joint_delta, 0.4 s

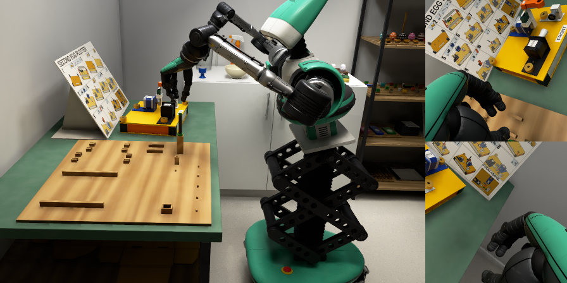R joints 143 78 -90 124 -88 87 -138, 462 -259 1053, 0 0 -100, 100 9 0, 26, tips 15 26 124, 23 67 126, 6 67 125, -10 41 66, -22 39 60. L joints 130 74 -87 104 109 -77 -7, 519 279 1036, 0 -1 -100, -76 65 -1, 21, tips 15 -29 124, 24 -65 126, 6 -65 125, -10 -41 66, -21 -39 59. Torso joints 139. Base. Camera 447 1470 1378, -3 -92 -38, -100 2 3

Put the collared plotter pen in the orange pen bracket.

R500500500500499500500501t501500500i500500500m500500499r500500500l500500500 L489555495543447512560501i500500499m500500500r500500500l500500500 B500500500
